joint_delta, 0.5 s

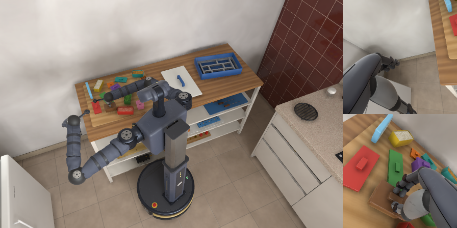R joints 81 -3 -91 72 45 -93 99, 593 80 71, 0 -1 -100, 92 -39 1, 17, tips 15 31 124, 24 63 125, 6 63 125, -10 43 56, -22 42 51. L joints 94 97 -74 127 -102 78 -140, 418 415 242, 0 0 -100, -99 -15 0, 96, tips 15 12 123, 21 -106 124, 4 -106 125, -13 -107 122, -28 -104 102. Torso joints 701. Base. Camera -660 533 1572, 45 -40 -79, -65 -76 1

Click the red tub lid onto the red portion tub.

R532657508662520543419511t500494500i500506500m500505500r500498507l501497506 L500500500502499500502500
